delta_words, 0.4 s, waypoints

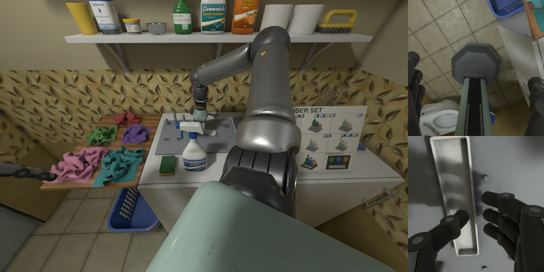R -18 513 611, -1 100 -2, -21 -2 -98, 16, tips 0 -18 145, 23 16 146, 0 16 147, -23 16 147. L -390 277 101, 0 100 0, 49 0 87, 126, tips 0 76 145, 23 -74 147, 0 -74 147, -23 -74 147. Base. Head -61 42. Camera 1409, 0 68 74, 100 0 0

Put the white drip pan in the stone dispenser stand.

R down 16 tipaway 0 open 1t500499500i500500500m500500500r500499500 L right 0 tipaway 0 B500500500
